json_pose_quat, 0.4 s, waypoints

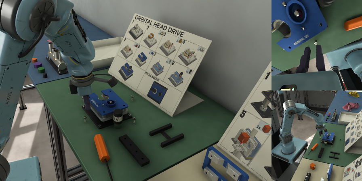R 362 204 74, 9 -2 -100, -18 -98 0, 18. Base. Camera 221 -458 542, 36 77 -52, 92 -40 5
{"arm": {"position": [0.362, 0.204, 0.074], "rotation": [0.005, 0.995, -0.090, 0.048], "gripper": 0.018}, "base": [0.000, 0.000, 0.000]}

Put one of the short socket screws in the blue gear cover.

{"arm": {"position": [0.352, 0.207, 0.027], "rotation": [0.000, 0.999, -0.037, -0.001]}}
